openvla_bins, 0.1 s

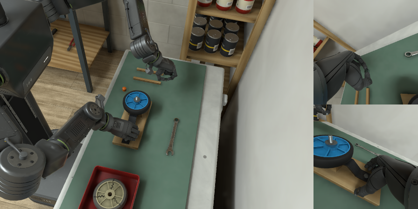R -116 93 979, 4 29 96, 97 21 -10, 65, tips 13 1 105, 18 78 105, 4 78 105, -11 79 102, -23 80 90. L 39 -100 1044, -5 61 79, -97 17 -19, 3, tips 14 -27 90, 17 -49 92, 5 -38 52, -8 -34 48, -18 -34 43. Base. Camera 886, 5 -61 -79

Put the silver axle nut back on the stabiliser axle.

128 128 128 128 128 128 205 128 128 128 128 128 128 128 128 128 128 128 128 128 128 128 119 133 123 129 115 110 0 128 128 128 128 128 128 128 128 128 128 128 128 128 128 128 128 128 128
